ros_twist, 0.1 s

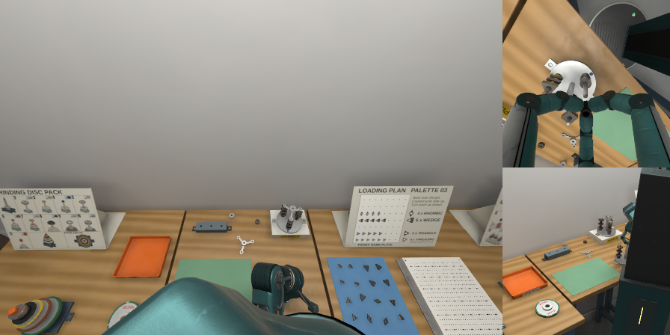R 255 100 974, 0 0 -100, -90 43 0, 9, tips 0 -13 135, 10 6 136, -12 7 136. Base. Head 50 46. Camera 82 62 1729, 45 53 -72, 76 -65 0

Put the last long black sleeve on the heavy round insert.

twist: {linear: {x: 0.000, y: 0.000, z: -0.079}, angular: {x: 0.00, y: 0.00, z: 0.00}}
gripper: {position: 0.000}
thumb: {thumb_x: 0.000, thumb_y: 0.000, thumb_z: 0.000}
index: {index_x: 0.000, index_y: 0.000, index_z: 0.000}
middle: {middle_x: 0.000, middle_y: 0.000, middle_z: 0.000}
cmd_vel: {linear: {x: 0.000, y: 0.000}, angular: {z: 0.00}}
head: {pan: 0.00, tilt: 0.00}
